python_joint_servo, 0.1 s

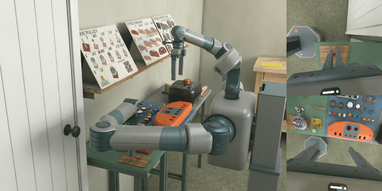R joints 149 63 -113 108 -56 111 -134, 432 -403 1155, 0 0 -100, 0 -100 0, 128. L joints 92 30 -89 118 -88 91 7, 504 89 854, 0 0 -100, 99 15 0, 11. Torso joints 579. Camera -115 1371 1632, 38 -87 -31, -92 -40 0
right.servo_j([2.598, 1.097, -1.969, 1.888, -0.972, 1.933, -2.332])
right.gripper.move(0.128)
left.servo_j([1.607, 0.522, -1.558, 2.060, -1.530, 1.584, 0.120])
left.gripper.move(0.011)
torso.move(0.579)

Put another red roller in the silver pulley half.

left.servo_j([1.666, 0.437, -1.531, 2.002, -1.459, 1.607, 0.712])
left.gripper.move(0.000)
